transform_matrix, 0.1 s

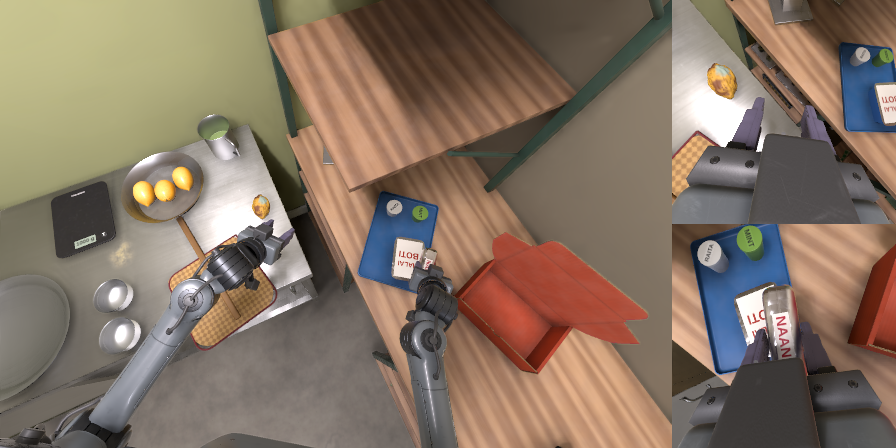R 423 -217 132, 56 -12 -82, -20 -98 0, 44. L 444 194 231, 68 -18 -71, -26 -97 0, 50. Base. Camera 215 9 929, 36 6 -93, 16 -99 0
right matrix: 0.803 -0.201 0.561 0.423 -0.164 -0.980 -0.117 -0.217 0.574 0.002 -0.819 0.132; gripper: 0.044
left matrix: 0.685 -0.259 0.681 0.444 -0.184 -0.966 -0.182 0.194 0.705 -0.001 -0.709 0.231; gripper: 0.050
base: 0.000 0.000 0.000

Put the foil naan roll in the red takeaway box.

right matrix: 0.789 -0.269 0.552 0.407 -0.219 -0.963 -0.156 -0.267 0.574 0.002 -0.819 0.136; gripper: 0.041
left matrix: 0.685 -0.259 0.681 0.444 -0.184 -0.966 -0.181 0.194 0.705 -0.001 -0.709 0.231
